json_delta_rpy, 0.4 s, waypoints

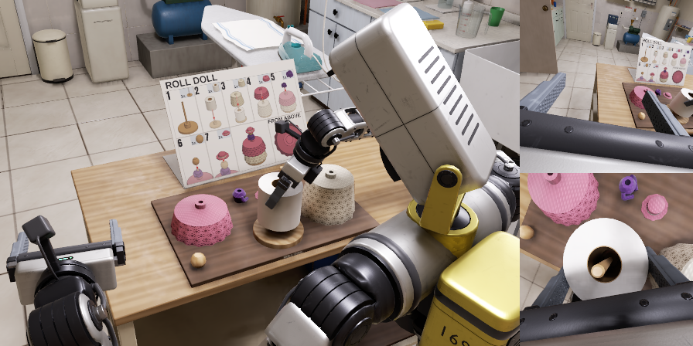R 446 -51 138, 40 17 -90, 39 -92 0, 97. L 348 451 333, 92 -36 -19, -37 -93 -4, 110. Camera -234 597 800, 64 -54 -55, -64 -77 2

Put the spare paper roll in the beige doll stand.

{"right": {"position": {"x": -0.5, "y": -0.4, "z": -28.4}, "rotation": {"roll": -0.1, "pitch": 0.0, "yaw": -0.1}, "grip": 0.87}, "left": {"position": {"x": -0.2, "y": 0.1, "z": 0.0}}}
